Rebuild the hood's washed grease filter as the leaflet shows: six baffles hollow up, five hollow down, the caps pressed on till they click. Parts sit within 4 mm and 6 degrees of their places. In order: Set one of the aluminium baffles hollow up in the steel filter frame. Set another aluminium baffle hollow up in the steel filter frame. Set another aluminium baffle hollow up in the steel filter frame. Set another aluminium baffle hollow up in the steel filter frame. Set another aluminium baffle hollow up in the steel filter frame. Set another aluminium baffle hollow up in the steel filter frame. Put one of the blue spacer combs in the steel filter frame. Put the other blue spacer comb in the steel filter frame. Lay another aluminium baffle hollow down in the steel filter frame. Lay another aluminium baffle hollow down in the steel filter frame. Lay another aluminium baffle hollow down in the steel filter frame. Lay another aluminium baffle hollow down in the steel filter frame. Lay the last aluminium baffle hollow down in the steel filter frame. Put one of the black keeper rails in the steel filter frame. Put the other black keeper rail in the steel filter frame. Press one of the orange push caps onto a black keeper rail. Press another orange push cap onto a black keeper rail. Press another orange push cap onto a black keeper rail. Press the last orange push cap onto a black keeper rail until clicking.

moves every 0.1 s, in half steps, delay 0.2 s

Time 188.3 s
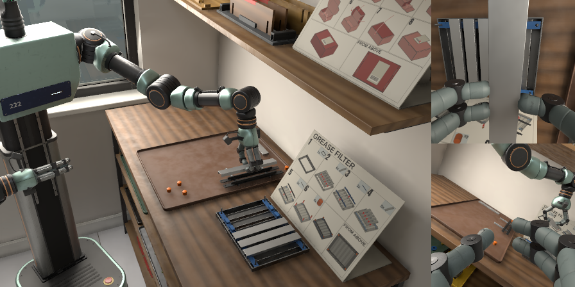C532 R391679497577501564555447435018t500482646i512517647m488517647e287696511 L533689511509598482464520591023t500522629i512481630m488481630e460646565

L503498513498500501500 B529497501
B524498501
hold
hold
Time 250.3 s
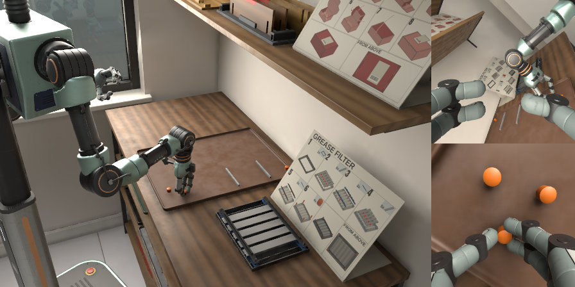C532 R478736544501600503536497593006t500487645i512509647m488511647e422678484 L409661604573501432457578455033t500526629i512476630m488476630e305678596

R512436493m500491496
R543424478503502490500m500490496
R576428458504504485500i500493497
R595452434502510486500t500511495i500492497m500489496
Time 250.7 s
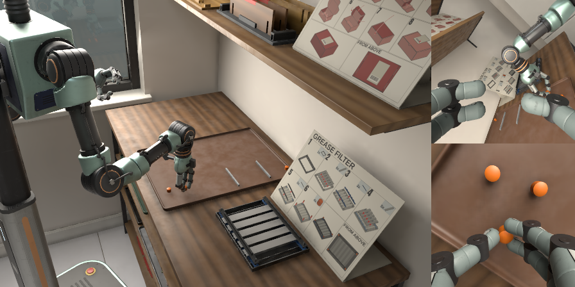C532 R480726543503600504536495593005t500488645i512509646m488511647e428675479 L409661604573501432457578455033t500526629i512476630m488476630e305678596

R604474415501516492500t500509496i500494497m500491496
R597506403504530502500i500494498
R586526401508542507500
R558534427509538508500t500510496
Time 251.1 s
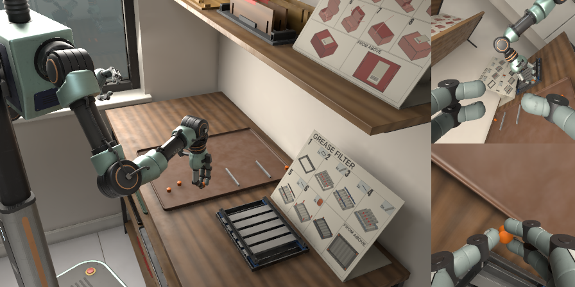C532 R497718531511599504542491590005t500488645i512509646m488511647e442663466 L409661604573501432457578455033t500526629i512476630m488476630e305678596

R529530458508526507500t500512495i500492497m500490496
R511518484504514505500t500510495i500493497
Rt500510496m500491497
Ri500494498
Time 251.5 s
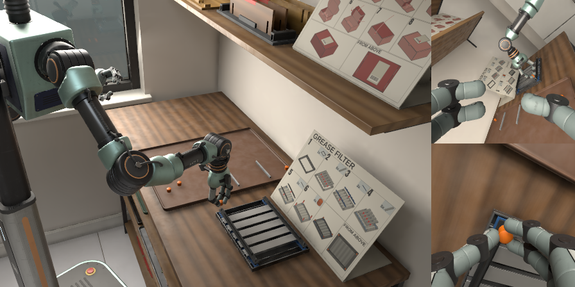C532 R511724516507599507564490576005t500488645i512509646m488511647e450652458 L409661603573502432456578455033t500526629i512476630m488476630e305678596

hold
hold
hold
R497500500499500498500
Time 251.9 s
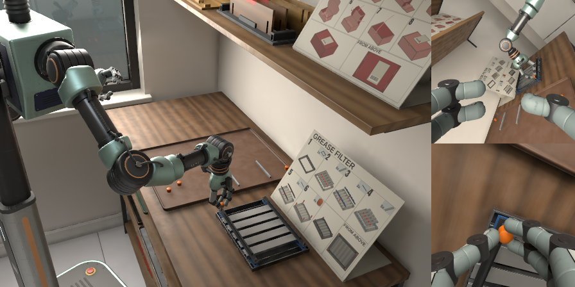C532 R511725515506600507565490575005t500488645i512509647m488511647e450653458 L409661604573501432456578455033t500526629i512476630m488476630e305678596

R496500501494500499500
R497500502493500500500
R498500501493500500500
R498504501493500500500
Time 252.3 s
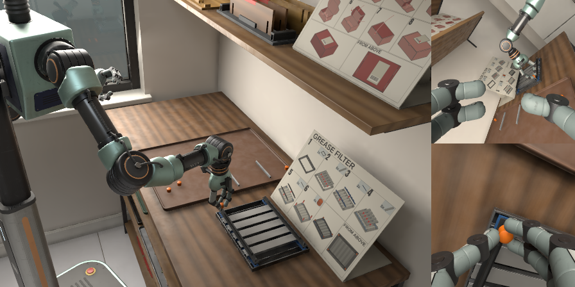C532 R511726515506600506565491575005t500488645i512509647m488511647e449654459 L409661603573502432456578455033t500526629i512476630m488476630e305678596

R497508500494500499500
R497512500
R499514498
R497514500
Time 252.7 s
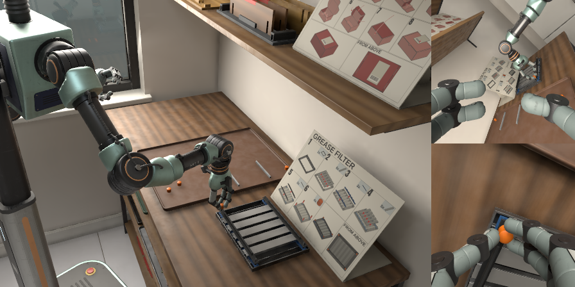C532 R511727515506600501565495575005t500488645i512509647m488511647e449657463 L409661604573501432456578455033t500526629i512476630m488476630e305678596

R497514500
R497512500
R497512500t500510496i500493497m500489496
Rt500511495i500492496m500488495
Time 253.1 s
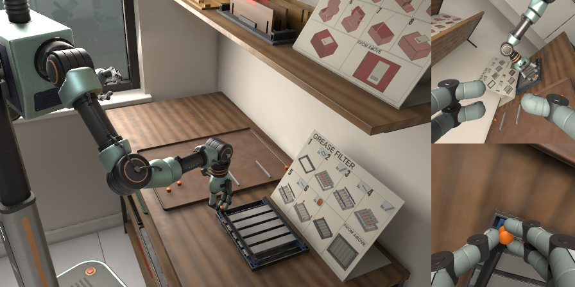C532 R511730515506600501565495576004t500489645i512509646m488511647e448659464 L409661603573501432457578455033t500526629i512476630m488476630e305678596

Rt500512494i500491496m500487494
Rt500512495i500492497
Rm500488495
Rt500509497i500494498m500491497
R497504500t500503499i500498499m500497499
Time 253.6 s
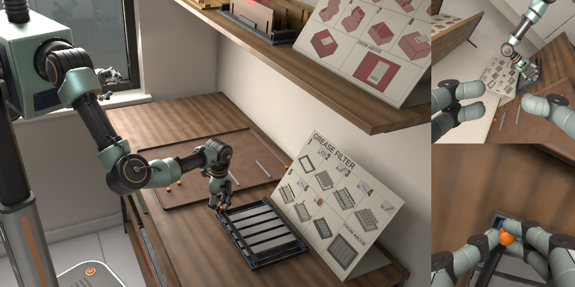C532 R511731515507600501565495576003t500489645i512508646m488510646e447659465 L409661603573501432457578455033t500526629i512476630m488476630e305678596

R497502500500500500500t500499500i500501500m500501500
R497498500t500498500i500502500m500502500
R496494498t500497500i500503500m500503500
R496492498t500496500i500504500m500504500
R497492500t500495500i500508500m500506500
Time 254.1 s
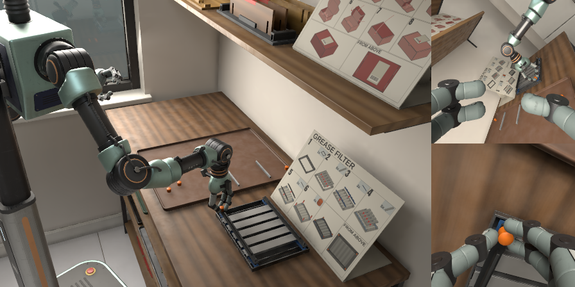C532 R511730515507600501565495576007t500486645i512509646m488512647e447659465 L409661604573501432456578455033t500526629i512476630m488476630e305679596

R497486500t500497500i500508500m500505499
R494478502500498497500i500506501m500503500
R480468513499492498500i500502501m500501500
R460462530498484497500
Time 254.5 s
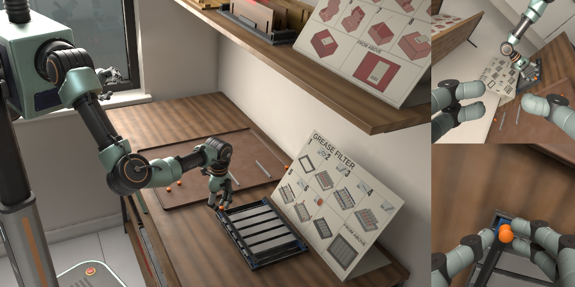C532 R511728515507600501565495576019t500482645i512517646m488518646e448658464 L409661603573501432457578455033t500526629i512476630m488476630e305679596

R430472557498474497500i500499500m500499500
R403488580499466496500
R384498592502466499500
R375500590502474503500
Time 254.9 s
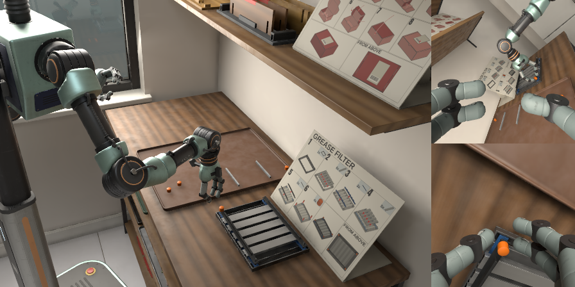C532 R501723524509600501553494584019t500482645i512518647m488518646e445659462 L409661603573502432456578455033t500526629i512476630m488476630e305678596

R371502581502482506500
R379502565502488509500
R399502545500492510500
R430500527499496508500
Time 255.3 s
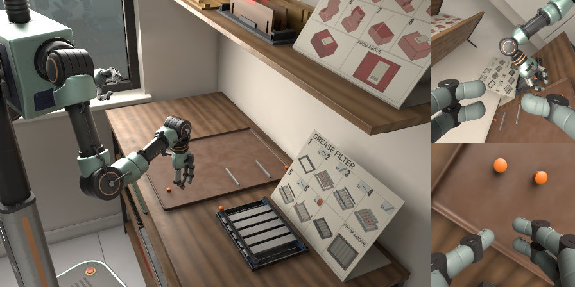C532 R475723542507600504538494592019t500482645i512518647m488517646e425675477 L409661604573501432456578455033t500526629i512476630m488476630e305679596

R464500512
R488500501500500503500
hold
hold
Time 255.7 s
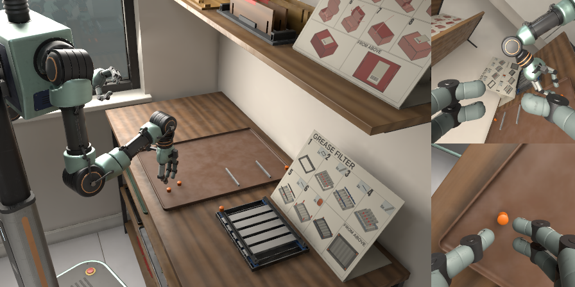C532 R462724547502600503536496593019t500482645i512518647m488517646e409680488 L409661604573501432457578455033t500526629i512476630m488476630e305678596

hold
hold
R497520500
R499540498
R499550498
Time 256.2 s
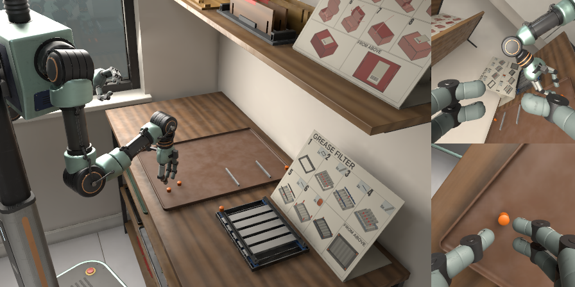C532 R463724547502600503536496593019t500482645i512518647m488517646e409680488 L409661604573501432457578455033t500526629i512476630m488476630e305679596

R500542497
R499532498
R499522498
R499510498
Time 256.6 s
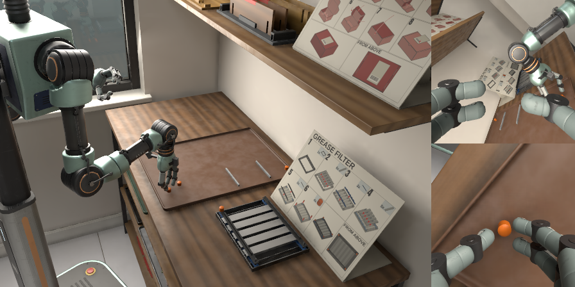C532 R463733547501600503536497593019t500482645i512518647m488517646e407680488 L409661604573501432457578455033t500526629i512476630m488476630e305679596

hold
hold
Rt500503500i500496500m500496500
Rt500504500i500495500m500495500
Ri500495500
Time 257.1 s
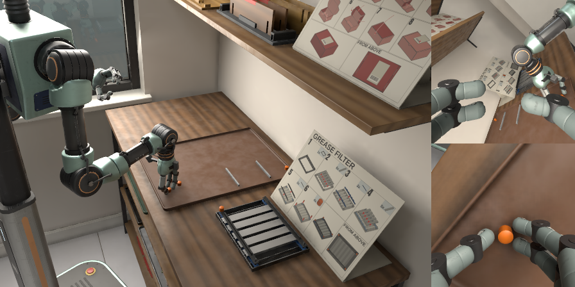C532 R463736547502600503536496593019t500482645i512518647m488517646e406680488 L409661604573501432457578455033t500526629i512476630m488476630e305679596

Rt500504500i500495500m500495500
Rt500504500i500495500m500495500
Rt500499500i500495500m500495500
Rt500502499i500498499m500498499
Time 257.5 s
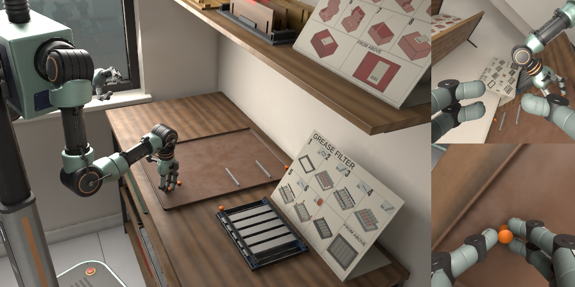C532 R463736547502600503536496593009t500486645i512512647m488512647e406680488 L409661604573501432457578455033t500526629i512476630m488476630e305679596

R499498498t500508496i500495497m500495497
R499494498t500514494i500492496m500492496
R499486498t500514494i500491496m500491496
R503462498t500512495
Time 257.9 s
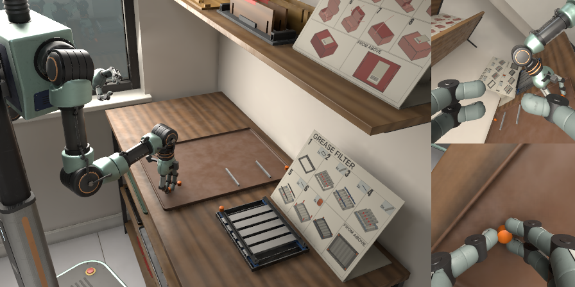C532 R463735547502600503536496593005t500488644i512510646m488510646e406680488 L409661604573501432457578455033t500526629i512476630m488476630e305679596

R512438493500500497500m500490496
R548432481503504490500
R585438464504506485500
R608456437502508483500
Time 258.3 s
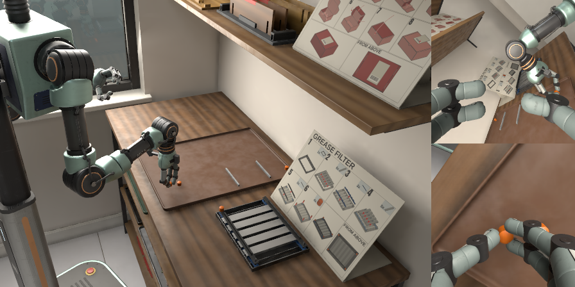C532 R465727547503600504536495593005t500489644i512510646m488510646e409680487 L409661604573501432457578455033t500526629i512476630m488476630e305679596

R613472414496510485500
R599484396489512488500
R588486384484514489500
R580488373481518494500
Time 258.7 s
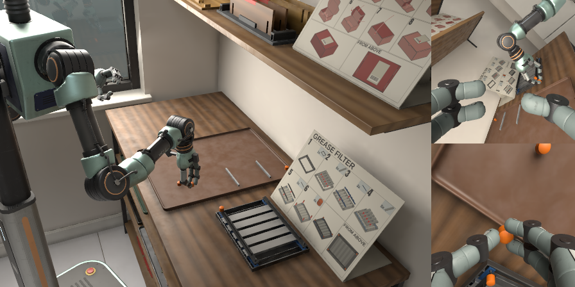C532 R488719532515599502541492591005t500489644i512510646m488510646e431670469 L409661603573501432456578455033t500526629i512476630m488476630e305679596

R578490367480524497500
R579494371487538500500
R584500378497552500500
R584504385507568500500
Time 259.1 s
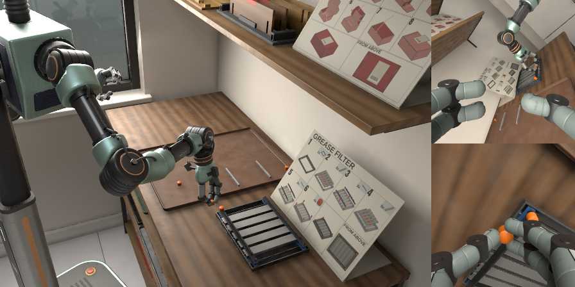C532 R505717505517598487555502584005t500489644i512510646m488510646e448647451 L409661603573501432457578455033t500526629i512476630m488476630e305678596

R581508387513578500500
R576512391518584497500
R567516400521584494500
R556518408521580492500
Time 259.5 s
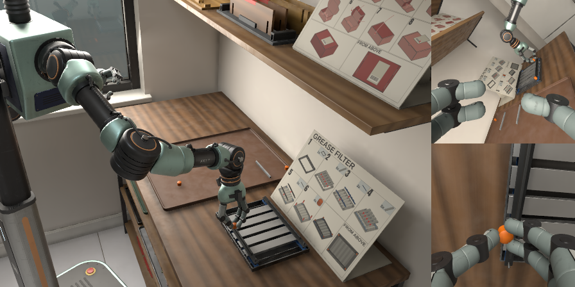C532 R523719481509599486589499546005t500489644i512510646m488510646e457630447 L409661603573501432456578455033t500526629i512476630m488476630e305678596

R546522421520572490500
R530522443514552492500
R515518466509532496500
R505510486503514498500
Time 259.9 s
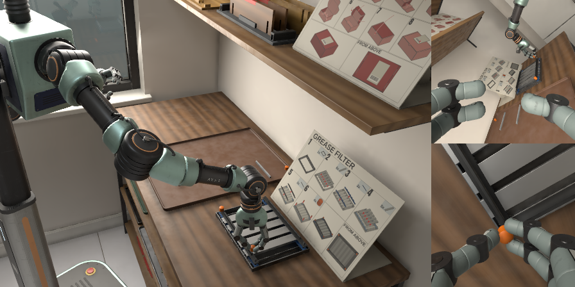C532 R535723463509600497599491491005t500489644i512510646m488510646e458632449 L409661603573502432456578455033t500526629i512476630m488476630e305678596

hold
hold
hold
hold
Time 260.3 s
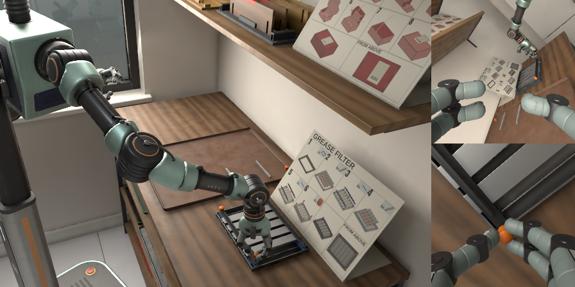C532 R536726460509600498598490481005t500489644i512510646m488510646e458635451 L409661603573501432456578455033t500526629i512476630m488476630e305678596

hold
hold
R497494502
hold
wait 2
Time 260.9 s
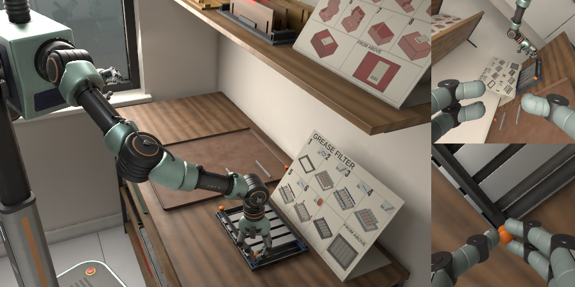C532 R536725460510600498598490481005t500489644i512510646m488510646e458635451 L409661603573501432456578455033t500526629i512476630m488476630e305678596

R499500498
R499502498499500498500
R497504500
R497508500497500500500
R497512500
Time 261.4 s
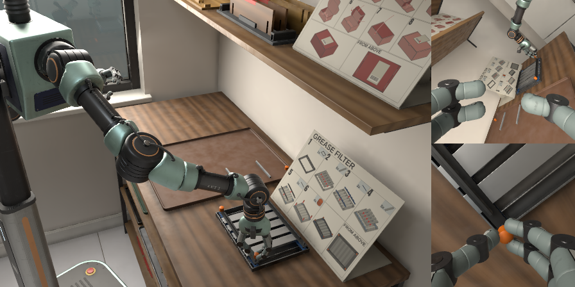C532 R536726460510599498598490481005t500489644i512510646m488510646e458636451 L409661603573502432456578455033t500526629i512476630m488476630e305678596

R497516500
R498514501
R497512500
R497508500
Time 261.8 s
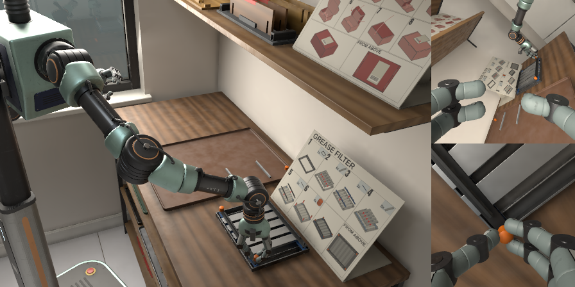C532 R536729460510599497598490482005t500489644i512510646m488510646e458639453 L409661603573501432456578455033t500526629i512476630m488476630e305678596

R497510500
R497510500
hold
hold
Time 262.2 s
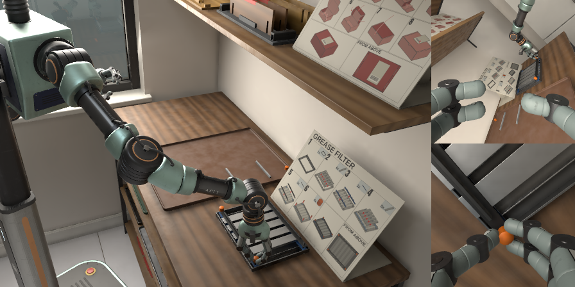C532 R537730460510599497598489482004t500489644i512509646m488510646e458641455 L409661604573501432457578455033t500526629i512476630m488476630e305678596

R497502500t500508497i500494498m500492497
R497500500t500503499i500498499m500497499
R497496500t500499500i500501500m500501500
R497492500t500498500i500502500m500502500
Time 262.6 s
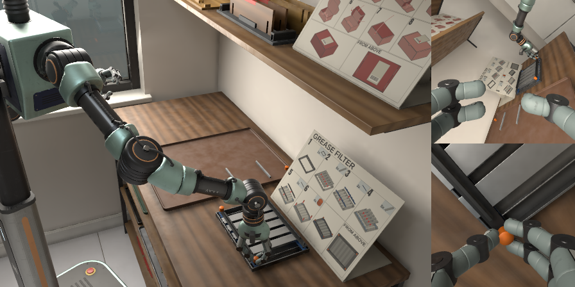C532 R536730460510599497598489482004t500489644i512509646m488510646e458641455 L409661604573501432457578455033t500526629i512476630m488476630e305679596

R497492500t500497500i500503500m500503500
R497490500t500497500i500503500m500503500
R497484500i500503500m500503500
R496474505499496498500t500500499
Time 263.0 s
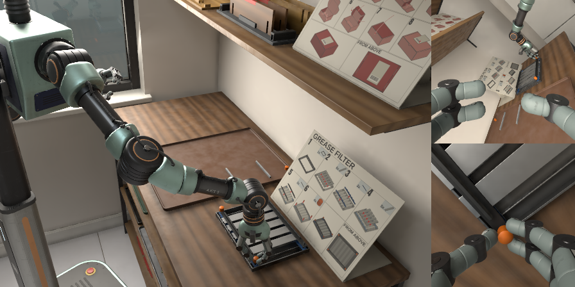C532 R537730460510599497598490482009t500486645i512512646m488512646e458640454 L409661603573502432456578455033t500526629i512476630m488476630e305679596

R490460530497484500500t500499500i500502500m500502500
R482450563496466501500i500503500m500502500
R469450598493444500500t500498501
R452458623491430502500t500498501
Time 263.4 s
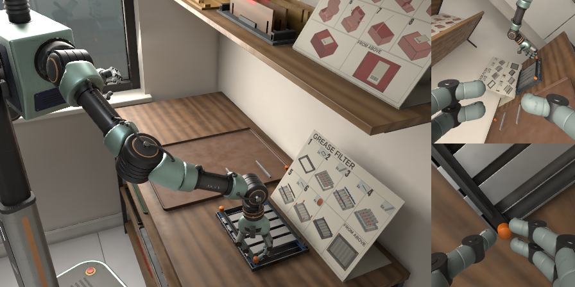C532 R536725462511599496598489486014t500484644i512515646m488515646e458635451 L409661603573502432456578455033t500526629i512476630m488476630e305678596

R438460631490422500500
R429460623489422498500
R419462605485422496500m500501500
R412464593484422495500
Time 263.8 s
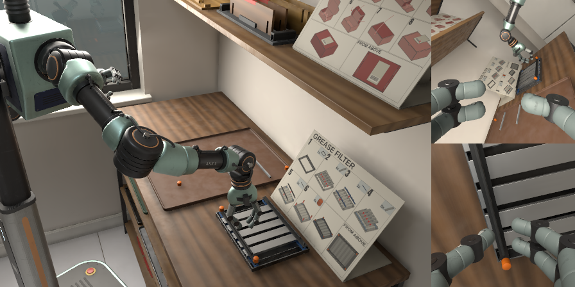C532 R528716486513599495594490533018t500482645i512517646m488517646e459629448 L409661603573501432456578455033t500526629i512476630m488476630e305678596

R416468568478424494500t500499500
R419470553476428491500
R427480557484444489500
R434492572497460492500
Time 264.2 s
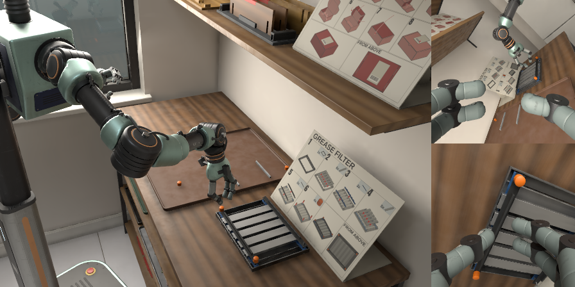C532 R511709505520597491560495580018t500482645i512517646m488517646e457629447 L409661603573501432456578455033t500526629i512476630m488476630e305678596

R441504591510478497500
R447512602518492501500
R446518608520500507500
R443524605518504511500
